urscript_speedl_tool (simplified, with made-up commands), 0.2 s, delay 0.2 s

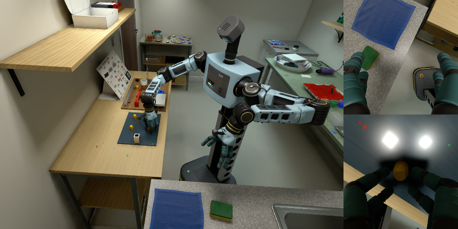R -100 856 986, 8 100 -3, -60 7 80, 33, tips 19 -24 131, 19 25 131, -19 20 129, -19 -20 130. L 209 647 578, -39 91 -16, -37 0 93, 112, tips 19 66 131, 19 -66 131, -19 -66 131, -19 66 131. Base. Camera 886, 2 60 80, 100 -4 0

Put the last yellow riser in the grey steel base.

right: speedl(in_tool([-0.006, -0.006, -0.087, 0.00, 0.00, 0.00]), a=5)
right: rq_move(166)
right: set_thumb([0.000, 0.000, 0.000])
right: set_index([0.000, 0.000, 0.000])
right: set_middle([0.000, 0.000, 0.000])
right: set_ring([0.000, 0.000, 0.000])
left: speedl(in_tool([0.000, 0.000, 0.000, 0.00, 0.00, 0.00]), a=5)
left: rq_move(0)
left: set_thumb([0.000, 0.000, 0.000])
left: set_index([0.000, 0.000, 0.000])
left: set_middle([0.000, 0.000, 0.000])
left: set_ring([0.000, 0.000, 0.000])
set_base([0.000, 0.000, 0.00])
